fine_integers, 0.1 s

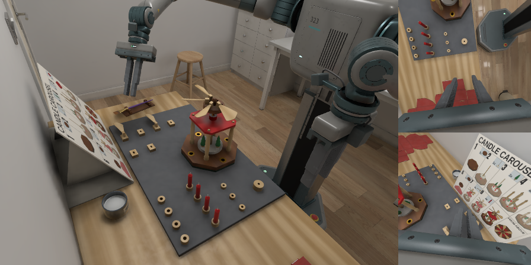R 744 -254 191, 41 45 -80, 73 -68 -1, 13. L 520 330 224, 1 0 -100, -100 -1 -1, 45. Base. Camera 953 495 622, -44 -65 -62, -85 52 6
74368,-25413,19139,-25268,-10956,-8480,1273,51992,33033,22426,-22243,22087,-50,4458,0,0,0

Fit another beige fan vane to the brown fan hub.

75878,-27165,17515,-23353,-13622,-7929,1273,52003,33026,22432,-22249,22091,-50,4458,0,-4,1
